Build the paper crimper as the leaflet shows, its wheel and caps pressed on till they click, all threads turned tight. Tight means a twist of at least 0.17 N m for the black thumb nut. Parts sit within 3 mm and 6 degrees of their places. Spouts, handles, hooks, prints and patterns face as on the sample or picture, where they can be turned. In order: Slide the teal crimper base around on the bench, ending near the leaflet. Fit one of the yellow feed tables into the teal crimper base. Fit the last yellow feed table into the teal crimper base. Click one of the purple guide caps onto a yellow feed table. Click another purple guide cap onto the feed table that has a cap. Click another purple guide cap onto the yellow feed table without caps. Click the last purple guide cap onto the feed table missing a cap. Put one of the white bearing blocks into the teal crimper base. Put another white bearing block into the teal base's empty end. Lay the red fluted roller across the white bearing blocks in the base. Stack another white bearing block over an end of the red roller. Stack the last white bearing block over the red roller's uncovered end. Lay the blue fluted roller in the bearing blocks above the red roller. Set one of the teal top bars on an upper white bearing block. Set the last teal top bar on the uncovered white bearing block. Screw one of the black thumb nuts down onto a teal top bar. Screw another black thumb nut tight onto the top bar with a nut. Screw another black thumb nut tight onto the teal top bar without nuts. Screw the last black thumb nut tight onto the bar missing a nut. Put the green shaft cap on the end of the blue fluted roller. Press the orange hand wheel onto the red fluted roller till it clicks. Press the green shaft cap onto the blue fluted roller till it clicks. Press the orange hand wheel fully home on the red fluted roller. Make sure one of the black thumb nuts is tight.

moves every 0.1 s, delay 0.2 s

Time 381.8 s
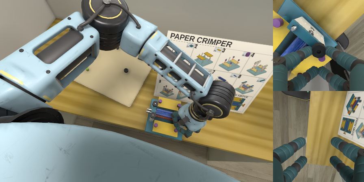C563 R601575272500600500509500600039t519472631i519528631m481528631r481472632e621545203 L540626280493600497539500408017t519517631i519484630m481493627r481506627e480548317 E519563

L501499511500576500500t500489496i500515494m500504498r500496498
L503499510500575500500
L504499508500571500500
L504499505500553500500
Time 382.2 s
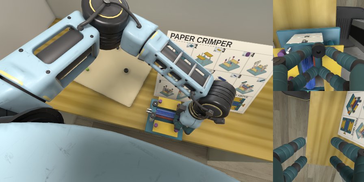C563 R601575272500600500509500600039t519472631i519528631m481528631r481472632e621545203 L540626284492600503460500408017t519517631i519483631m481493627r481506627e480547317 E519563

L502499503
L500499501501514500500
hold
hold
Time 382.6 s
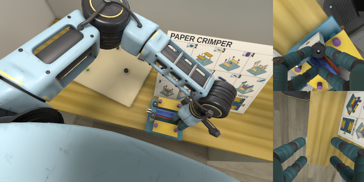C563 R601575272500600500509500600039t519472631i519528631m481528631r481472632e621545203 L542626286495600506419499442017t519516631i519483631m481493627r481506627e481547317 E519563

hold
L498499500500498500500t500492498i500512496m500503499r500497499
L497499499500493500500t500497499i500504499m500501500r500499500
L495499497500474500500t500501500i500499500m500499500r500501500
L494498494500454499500t500503500i500497500m500497500r500503500
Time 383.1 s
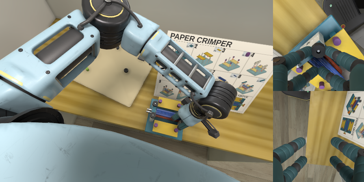C563 R601575272500600500509500600039t519472631i519528631m481528631r481472632e621545203 L542626286495600507417500444017t519516631i519483631m481493627r481506627e481547317 E519563

L493498492500437499500t500505500i500496500m500495500r500505500e500501500
L494499490500429499500
L496499489500426500500m500495501r500505501
L498499488500425500500m500493502r500508502
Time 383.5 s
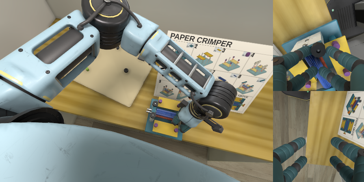C563 R601575272500600500509500600039t519472631i519528631m481528631r481472632e621545203 L541626284493600505444500417024t519520631i519480631m481490627r481509627e481547317 E519563

L500499488500425500500m500492503r500509503
L502500488500425500500m500493503r500508503
L504500490500425500500m500495502r500506502e500501501
L506500491500424500500m500496501e501498499
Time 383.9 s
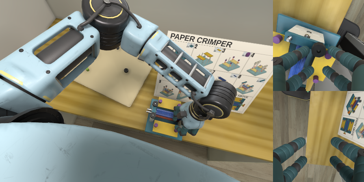C563 R601575272500600500509500600039t519472631i519528631m481528631r481472632e621545203 L540626281492600499520500402028t519522631i519478631m481484629r481516629e480548317 E519563

L507499493500424500500e500499500
L509499494500424500500e500499500
L509499496500425500500e500499500
L510499499500425500500e500497500
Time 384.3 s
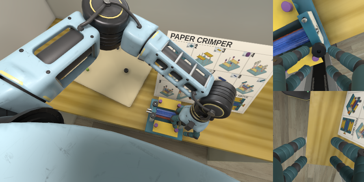C563 R601575272500600500509500600039t519472631i519528631m481528631r481472632e621545203 L542626278495600493584500446028t519522631i519478631m481478631r481522631e480548317 E519563

L510500501500425500500e501495499
L509500503500425500500t500495500i500505500m500505500r500495500e503495498
L508500505500425500500e501494499
L507500506500428500500t500495500i500505500m500505500e501495499
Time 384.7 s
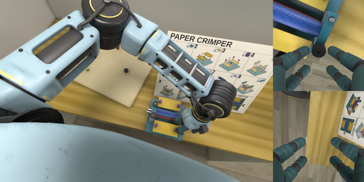C563 R601575272500600500509500600039t519472631i519528631m481528631r481472632e621545203 L546626278502600492597500523028t519522631i519478631m481478631r481522631e481547317 E519563

L504501505500445500500t500498499i500503499m500503499e501497499
L502501503500468499500t500495498i500508497m500507497r500493497e500499500
L498500498500505499500t500491497i500514495m500513495r500487495
L495500495500538500500t500490496i500516494m500514495r500486494
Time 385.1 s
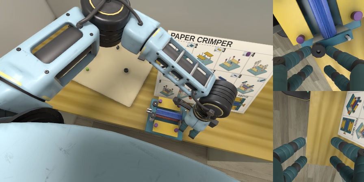C563 R601574272500600500509500600039t519472631i519528631m481528631r481472632e622545203 L548626279507600495555501583020t519518631i519482631m481483631r481517631e481545316 E519563

L492500493500561500500t500489496i500516494
L490500493500571500500i500516494r500494498
L488500494500575500500
L487499496500576500500
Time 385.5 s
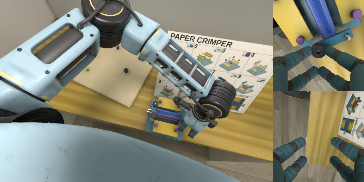C563 R601575272500600500509500600039t519472631i519528631m481528631r481472632e621545203 L548626279506600494571500571017t519517630i519483631m481494627r481507627e481546316 E519563

L487499499500577500500
L487499501500577500500
L488500503500577500500
L489500505500577500500
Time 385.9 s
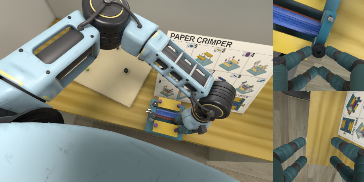C563 R601575272500600500509500600039t519472631i519528631m481528631r481472632e621545203 L544626277499600492600500498017t519517630i519484631m481494627r481506627e480547317 E519563

L490499507499577500500
L492499509499577500500
L494499510499577500500
L496500511500577500500
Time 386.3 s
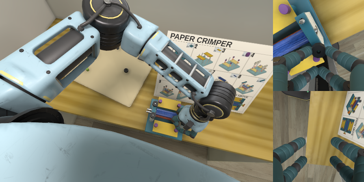C563 R601575272500600500509500600039t519472631i519528631m481528631r481472632e621545203 L541626279494600494574500433017t519517630i519484631m481494627r481506627e480548317 E519563

L498499511500577500500
L501499511500577500500
L503499510500576500500
L505499508500573500500
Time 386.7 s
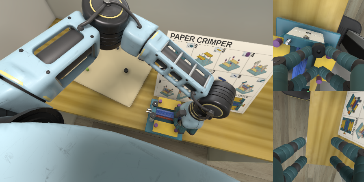C563 R601575272500600500509500600039t519472631i519528631m481528631r481472632e621545203 L540626282492600500491500400017t519517630i519484631m481494627r481506627e480547317 E519563

L504499506500554500500
L502499503500532500500
hold
hold
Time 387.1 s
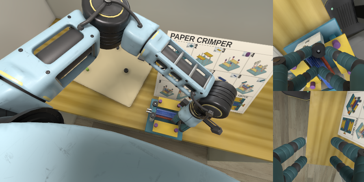C563 R601575272500600500509500600039t519472631i519528631m481528631r481472632e621545203 L541626285494600506425500434017t519517630i519483631m481494627r481506627e481547316 E519563

hold
hold
L498499499500498500500t500492498i500512496m500503499r500497499
L497499499500493500500t500497500i500504499m500501500r500499500
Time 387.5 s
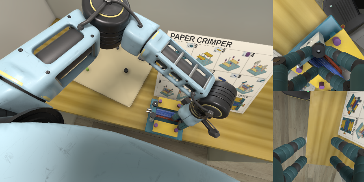C563 R601575272500600500509500600039t519472631i519528631m481528631r481472632e621545203 L542626286495600507417500444017t519517630i519483631m481494627r481506627e481547316 E519563

L495499497500473500500t500501500i500499500m500499500r500501500
L493498494500451499500t500503500i500497500m500497500r500503500
L493499491500434499500t500504500i500496500m500496500r500505500
L494499489500425500500m500496500r500504500
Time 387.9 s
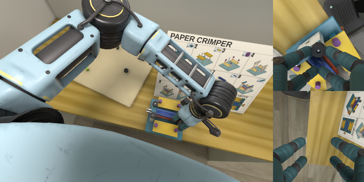C563 R601575272500600500509500600039t519472631i519528631m481528631r481472632e621545203 L541626285494600506426500433020t519518631i519482631m481492628r481507628e481547317 E519563

L496499488500422500500m500496500r500504500e501501499
L498499488500421500500m500492502r500508502
L501499488500421500500m500491503r500509503
L503499489500421500500t499501500m500492503r500508503
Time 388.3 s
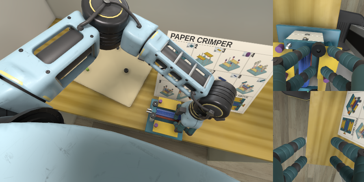C563 R601575272500600500509500600039t519472631i519528631m481528631r481472632e622545203 L540626282492600500494500400027t519521631i519478631m481488628r481512628e480547317 E519563

L505500490500421500500m500494502r500506502
L507500491500420500500i500499500
L508500493500420500500
L510499495500420500500
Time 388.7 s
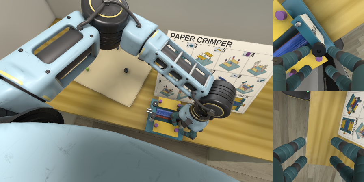C563 R601574272500600500509500600039t519472631i519528631m481528631r481472632e622545203 L541626279494600494571500429028t518522631i519478631m481479631r481521631e480547317 E519563

L510499497500421500500
L510499500500421500500
L510500502500421500500
L509500505500420500500
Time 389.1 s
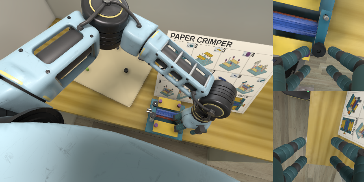C563 R601574272500600500509500600039t519472631i519528631m481528631r481472632e621545203 L544626277500600492600500496029t518522631i519477631m481478631r481522631e480547317 E519563

L508500507500420500500e504492497
L506499509500420500500t500495500i500505500m500505500r500495500e504491497
L504500510500421500500
L501500510500424499500t500495500i500505500m500505500
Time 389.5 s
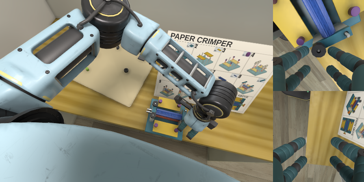C563 R601574272500600500509500600039t519472631i519528631m481528631r481472632e622545203 L548626279506600494569500572029t518522631i519477631m481478631r481522631e481546316 E519563

L500500508500442499500t500498499i500503499m500502499
L498500504500467499500t500495498i500508497m500507497r500493497
L499500498500506500500t500491497i500514495m500512495r500487495
L498500493500540500500t500490497i500516494m500514495r500486495
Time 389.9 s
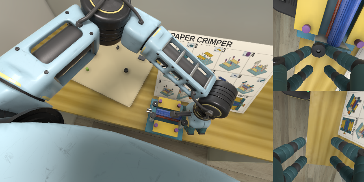C563 R601574272500600500509500600039t519472631i519528631m481528631r481472632e621545203 L549626282508600500491500600020t518518631i519482631m481483631r481517631e481544316 E519563

L497500490500564500500r500490496
L495500489500575500500t500490497i500516494r500494498
L493500489500579500500
L491499490500580500500
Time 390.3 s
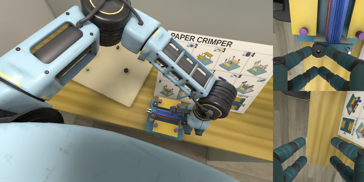C563 R601574272500600500509500600039t519472631i519528631m481528631r481472632e621545203 L549626281508600497528500596017t518517630i519483631m481494627r481506627e481544316 E519563

L489499492500580500500
L487500495500581500500
L486500497500581500500
L486499500499581500500
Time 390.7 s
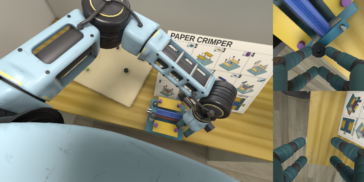C563 R601574272500600500509500600039t519472631i519528631m481528631r481472632e621545203 L547626278504600493586500552017t518517631i519483631m481494627r481506627e481546316 E519563

L487499502499581500500
L488499505499581500500
L489500507500581500500
L491499509500581500500
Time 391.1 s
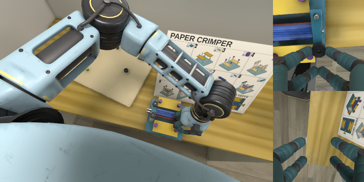C563 R601574272500600500509500600039t519472631i519528631m481528631r481472632e621545203 L542626278496600492591500459017t518517631i519484631m481494627r481506627e480547317 E519563

L493500510500581500500
L496499511500581500500
L498499511500581500500
L501499511500581500500
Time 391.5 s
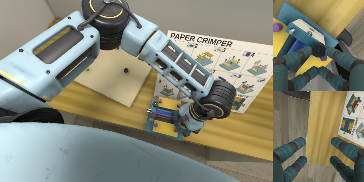C563 R601574272500600500509500600039t519472631i519528631m481528631r481472632e621545203 L540626280492600497538500408017t518517631i519484631m481494627r481506627e480548317 E519563

L503499510500581500500
L505499509500577500500
L504499506500557500500
hold
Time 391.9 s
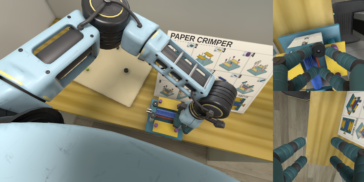C563 R601574272500600500509500600039t519472631i519528631m481528631r481472632e621545203 L541626284493600504445500416017t518517631i519483631m481494627r481506627e481547317 E519563

hold
L499499500500505500500
hold
hold
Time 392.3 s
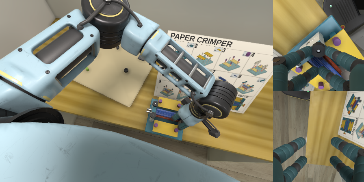C563 R601574272500600500509500600039t519472631i519528631m481528631r481472632e621545203 L542626286495600507418500443017t518516631i519483631m481494627r481506627e481546316 E519563

hold
Lt500492497i500511496m500503499r500497499
Lt500497499i500504499m500501500r500499500
Lt500501500i500499500m500499500r500501500
Lt500503500i500497500m500497500r500503500
Lt500505500i500495500m500495500r500505500
Lt500506500i500495500m500490502r500510502
Lt500503500i500497500m500489503r500511503
Li500499500m500491503r500510503
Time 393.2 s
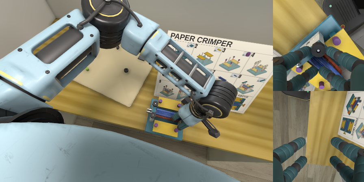C563 R601574272500600500509500600039t519472631i519528631m481528631r481472632e622545203 L542626286495600507417500444022t518519631i519481631m481492627r481508628e481546317 E519563

L498500499500496500500m500494502
L496499497500477500500m500496501r500504501
L494498494500455500500
L493498492500437500500
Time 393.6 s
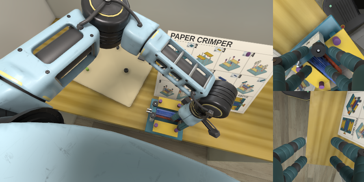C563 R601574272500600500509500600039t519472631i519528631m481528631r481472632e621545203 L542626286495600507418500443029t518523631i519477631m481480630r481520631e481546317 E519563

L494499490500428500500r500501500e500501500
L495499489501425500500e500501500
L498499488501424500500e501500499
L500500487500423500500
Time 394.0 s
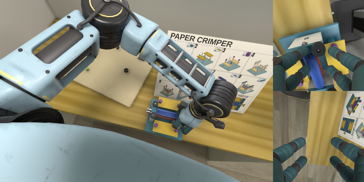C563 R601574272500600500509500600039t519472631i519528631m481528631r481472632e621545203 L540626284493600504450499413029t518523631i519477631m481478631r481522631e480547317 E519563

L502500488500423500500
L504499490500423500500
L506499491500423500500
L507499493500423500500
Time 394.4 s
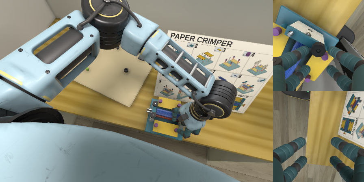C563 R601574272500600500509500600039t519472631i519528631m481528631r481472632e621545203 L540626280492600497538500408029t518523631i519477631m481478631r481522631e480547317 E519563

L509500494500423500500
L510500496500423500500
L510500499500423500500
L510499501500423500500
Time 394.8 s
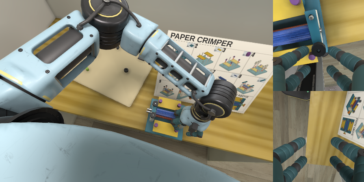C563 R601574272500600500509500600039t519472631i519528631m481528631r481472632e622545203 L543625278497600492594500465029t518523631i519477631m481478631r481522631e480547317 E519563

L509499504500423500500
L508499506500422500500
L507500508500422500500
L505500509500423500500
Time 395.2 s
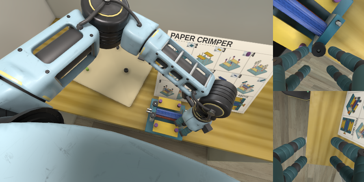C563 R601574272500600500509500600039t519472631i519528631m481528631r481472632e622545203 L546625278504600492589500545029t518523631i519477631m481478631r481522631e481546317 E519563

L503501509500427500500e504492497
L501500507500446500500
L500500504500468500500
hold
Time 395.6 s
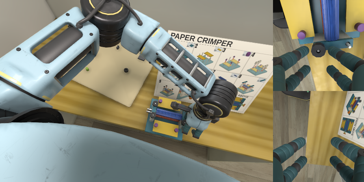C563 R601574272500600500509500600039t519472631i519528631m481528631r481472632e622545203 L549626281508600497528500596029t518523631i519477631m481478631r481522631e481545316 E519563

hold
hold
hold
L498500499501497500500t500495500i500506500m500505500r500494500
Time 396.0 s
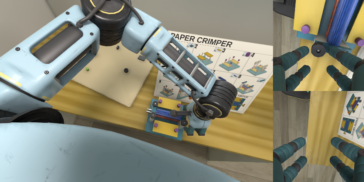C563 R601575272500600500509500600039t519472631i519528631m481528631r481472632e621545203 L549626282508600499501501600029t518523631i519477631m481478631r481522631e481544316 E519563

L498500500501495500500t500489500i500512500m500511500r500488500
L498500500500494500500t500489500
L498500500500494500500t500491497i500515495m500514495r500486495
L498500500500497499500t500479488i500533480m500528482r500472482
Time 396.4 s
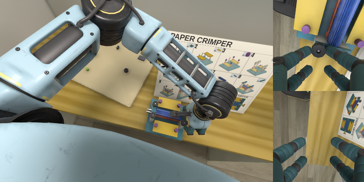C563 R601575272500600500509500600039t519472631i519528631m481528631r481472632e621545203 L549626282508600500498500600020t518518631i519482632m481484631r481515631e482544316 E519563

L499500498500504499500t500469479i500546463m500538468r500462467
L498499495500525500500t500469480i500545463r500467471
L497499492500547500500t500467480i500546462m500534471r500466471
L496499490500565500500
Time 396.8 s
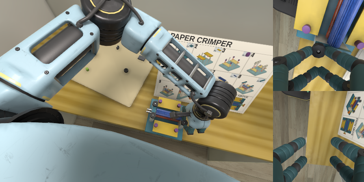C563 R601575272500600500509500600039t519472631i519528631m481528631r481472632e621545203 L549626282508600500495500600015t518516630i519484631m481495626r481505627e481544316 E519563

L494499489500573500500
L492499490500576500500
L490498492500577499500
L488498493500578499500
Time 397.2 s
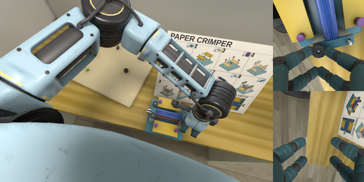C563 R601575272500600500509500600039t519472631i519528631m481528631r481472632e621545203 L548627279506600495558500581015t518516630i519484631m481495626r481504627e481545316 E519563

L487498496500578499500
L487499498500578500500
L487499500500578500500
L487498503500578500500
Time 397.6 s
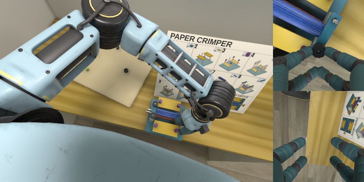C563 R601575272500600500509500600039t519472631i519528631m481528631r481472632e621545203 L545627277501600491599500512015t518516630i519484631m481495626r481504627e480547317 E519563

L488498505500578500500
L489498507500578500500
L491499509500578499500
L493499510500578499500
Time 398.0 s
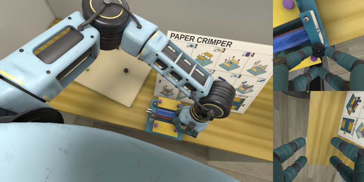C563 R601575272500600500509500600039t519472631i519528631m481528631r481472632e621545203 L541627278494600493576500435015t519516630i519485631m481495626r481504627e480548317 E519563

L495499510500574499500
L497498508500555500500
L498498504500533500500
hold
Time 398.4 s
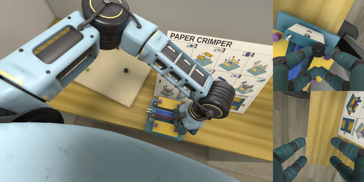C563 R601575272500600500509500600039t519472631i519528631m481528631r481472632e621545203 L540627282492600499507500400015t520515630i519484631m481495626r481504627e480548317 E519563

L499498500500506500500
hold
hold
hold
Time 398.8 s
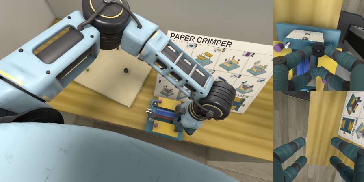C563 R601575272500600500509500600039t519472631i519528631m481528631r481472632e621545203 L540627282491600501488500401015t520515630i519484631m481495626r481504627e480547317 E519563

Lt499475487i501539474m500527480r500473480
Lt500491497i500515494m500510495r500490495
Lt500501500i500499500m500499500r500501500
Lt500503500i500497500m500497500r500503500
Lt499505500i500495500m500496500r500504500
Lt499506500i500494499m500489502r500511502
Lt499505501m500488503r500512503
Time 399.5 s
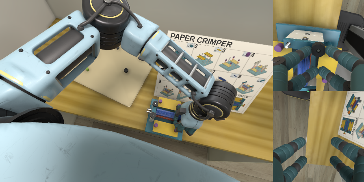C563 R601575272500600500509500600039t519472631i519528631m481528631r481472632e621545203 L540626282491600501487500401021t520518630i519481631m481492627r481507627e481547317 E519563

Lt499502501i500498500m500489503r500511503
L498498500m500493502r500508502
L498487500500497499500m500495501
L496475502500493499500t500501500i500499500m500496501r500504501
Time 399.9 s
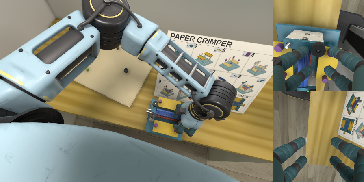C563 R601575272500600500509500600039t519472631i519528631m481528631r481472632e621545203 L540626282491600501486500401031t519524631i519477631m481481630r481519630e481547317 E519563

L492469508500480499500
L486471515500468499500m500498501r500502500
L480480522500458499500
L475490527501453498500m500499500r500501500
